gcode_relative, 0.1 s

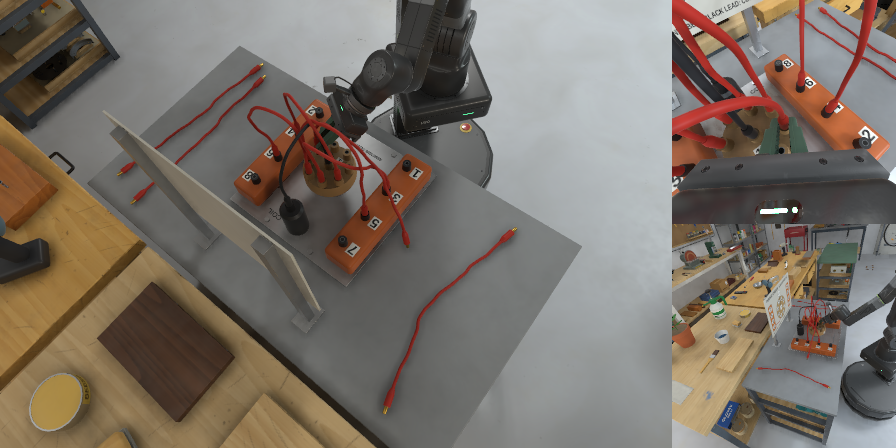R 353 -383 135, 8 -70 -71, -99 -11 0, 13. Base. Camera 970 -370 981, -43 -2 -90, 17 98 -10

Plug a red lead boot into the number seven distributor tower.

G91 G1 X0.0 Y0.0 Z0.0 A0.0 B0.0 C0.0 S27.8
